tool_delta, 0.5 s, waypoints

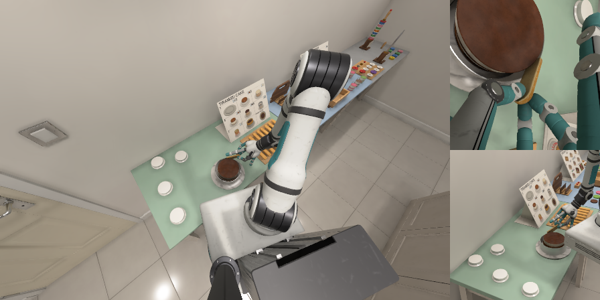R 86 774 462, -65 75 7, 3 -7 100, 7, tips 0 -13 147, 95 -31 143, 7 9 147, -7 8 147, -100 -32 140. Base. Camera 888, 0 84 54, 100 0 0

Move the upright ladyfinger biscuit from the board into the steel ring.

R520509477505498500493t500510495i505499497m495492495r505493496l500500500 B500500500
